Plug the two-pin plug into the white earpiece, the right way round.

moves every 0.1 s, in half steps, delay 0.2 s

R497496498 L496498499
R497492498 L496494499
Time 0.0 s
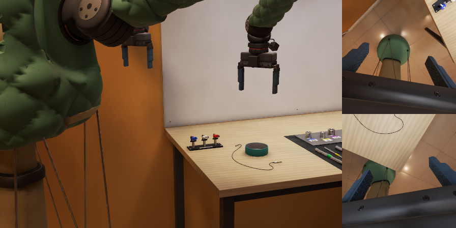C514 R571576625500600500581500442110e574465511 L466563694500600500581500442110e387412719

R497482498e504482515 L497482501e509496508
R496466499e506464516 L498466499e512478508
R497452501e504454515 L497454498e510466507
R497442498e502454511 L494446498e502466508
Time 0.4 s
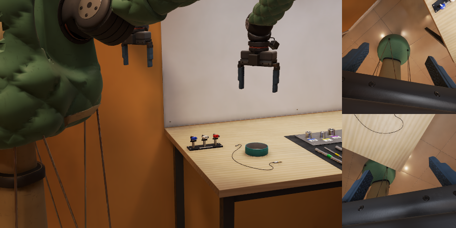C514 R571572625500600500581500442110e574461511 L466559694500600500581500442110e386408719

R497448498e502456511 L496450499e503468509
R497450498e504454512 L497452501e506468509
R498456499e504456515 L498458499e511472509
R498456499e504456515 L498456499e511470509
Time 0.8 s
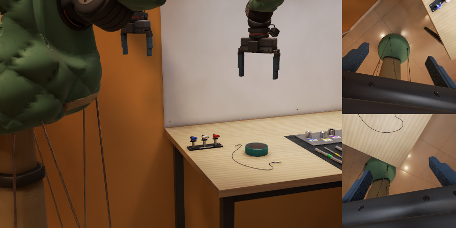C514 R570562625500600500581500442110e573452510 L466549694500600500581500442110e385399719

R497458498e506456516 L496458499e512468508
R497454498e504456515 L496456499e512466508
R496452499e504454515 L496454499e510466507
R496458499e506456516 L497460498e513470509
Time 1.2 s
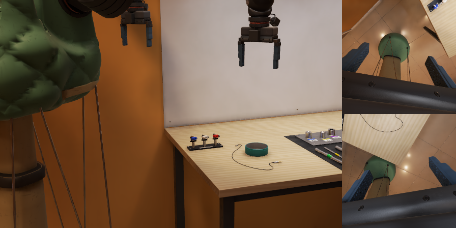C514 R571553625500600500581500442110e573443510 L466540694500600500581500442110e385390719

R497470498e508460520 L497470498e522476510
R497484498 Le520492509
hold
hold
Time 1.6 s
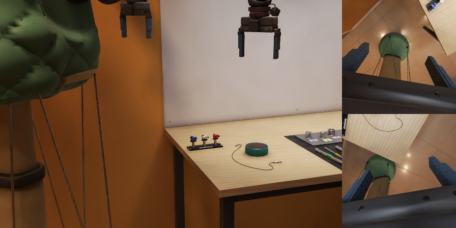C514 R571547625500600500581500442110e574436511 L466534694500600500581500442110e387383719

hold
hold
hold
R497496498
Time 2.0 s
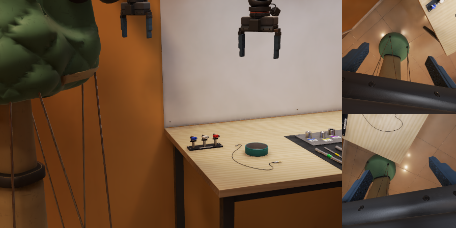C514 R571547625500600500581500442110e574436511 L466534694500600500581500442110e387383719

R502496497
R507498493501502498500 L497498501
R512500489501506498500
R519500486501506498500
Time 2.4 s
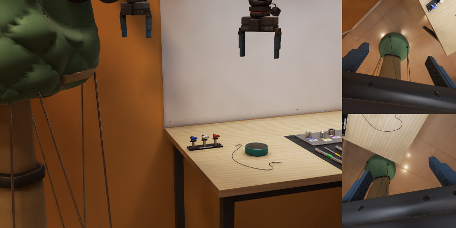C514 R572547624500600500581500441110e574437510 L466534694500600500581500442110e387383719

R523500484501506498500
R525504481501508498500
R529506478502510497500
R531508475504512498500
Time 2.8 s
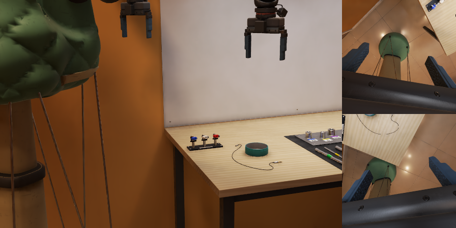C514 R577549621501600501578500437110e573441505 L466534694500600500581500442110e387383719

R535510473503512499500
R537514470503512499500
R537518470501512498500
R538522468501514498500e499538480
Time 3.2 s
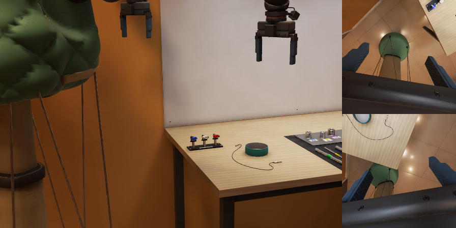C514 R585552616502600504572501431110e571448497 L466534694500600500581500442110e386383719

R536526468503514499500e498550477
R534532467503514499500e498556474
R531536468503514499500e499562480
R528542473502514501500e501580481
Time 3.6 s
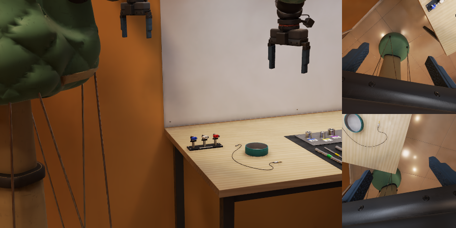C514 R594558610502600505565503424110e570457491 L466534694500600500581500442110e386383719

R524546478502512501500e498600477
R521554483502512501500e499616483
R516558491501510503500
R511560495501510503500e498630492 Le513506506
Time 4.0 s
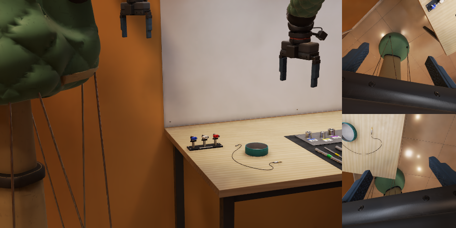C514 R600569606501600507557505418110e569469487 L466534694500600500581500442110e386383719

R505566503502508504500e497626501
R503562514502508504500
R495568521501506503500e500622522
R494564527501504503500e500610529
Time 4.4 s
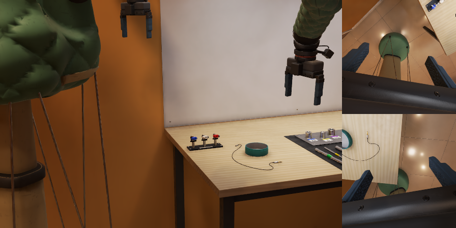C514 R602584607498600507551508414110e569490486 L466534694500600500581500442110e386383719

R489562538501502503500e502606540
R484564545499502504500e504602548
R481560550e505592554
R479556556499500502500e505588561
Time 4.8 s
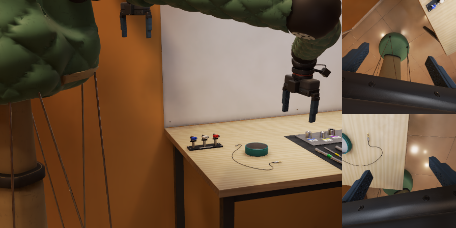C514 R601598614495600507549509413110e569509493 L466534694500600500581500442110e386383719

R477550559499498502500e504582565
R474548564497496501500e505576571
R473544566498494499500e506566574
R472538570498494499500e506560577
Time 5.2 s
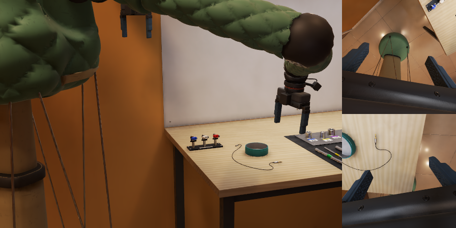C514 R597611627493600506550508414110e571524505 L466534694500600500581500442110e387383719

R472530570498494499500e506552577
R472526570499494497500e504548577
R471522568498494496500e504542577
R473518566498494496500e504536577
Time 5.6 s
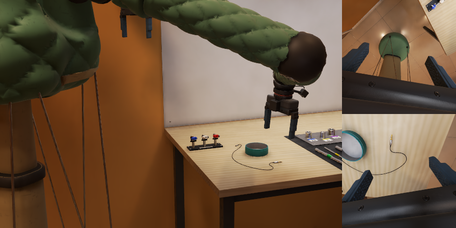C514 R591619642494600504554507416110e572534519 L466534694500600500581500442110e387383719

R475514563498494496500e504530573
R475508558498494496500e504524570
R477506552498494496500e501522566
R478504550499494497500e499520562
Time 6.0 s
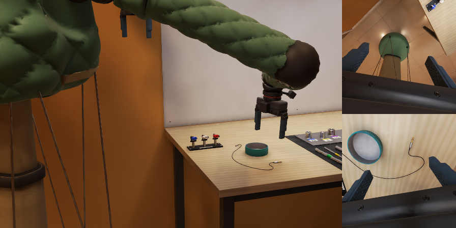C514 R586623656496600502558504418110e573539532 L466534694500600500581500442110e387383718

R480504544499494497500e500516558
R484500538499496494500e500512550
R485498533499496497500e500512546
R489496527499496497500e500508539
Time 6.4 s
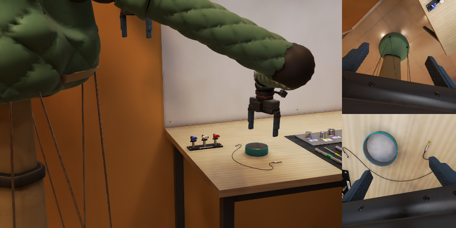C514 R583624666498600500561501421110e574541542 L466534694500600500581500442110e387383718

R491498518
R491496513
R494498506
hold
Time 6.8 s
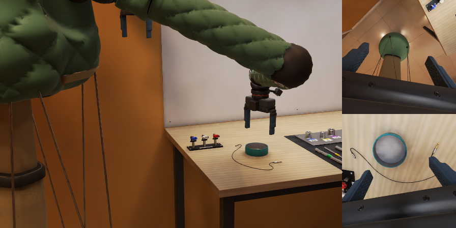C514 R581624671499600500563500422110e574542547 L466534694500600500581500442110e387383718

R498496499
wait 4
R497494498
R494492498
hold
hold
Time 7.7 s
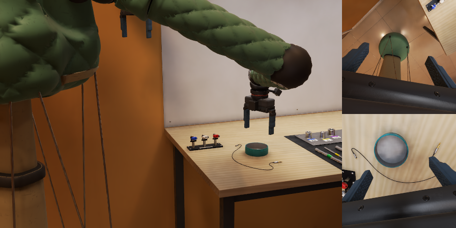C514 R581624671499600500563500422110e574542547 L466534694500600500581500442110e387383718

hold
R499502502501500498488
R500510507501498498460
R501522513498498499460
R502530518498500499460
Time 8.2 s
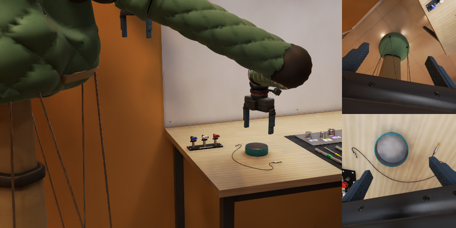C514 R581625671500600500563500422110e574542547 L466534694500600500581500442110e387383718

R500534522
R501534520501500498460
R502526516501500498460
R499514509500500500460
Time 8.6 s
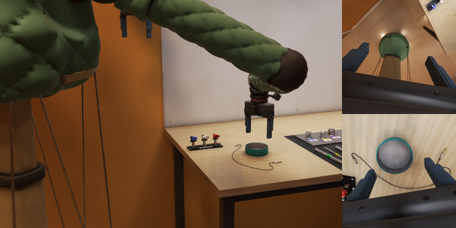C514 R582632675500600500563500422072e572547553 L466534694500600500581500442110e387383718

R498502503500500500466
R497498501
hold
hold
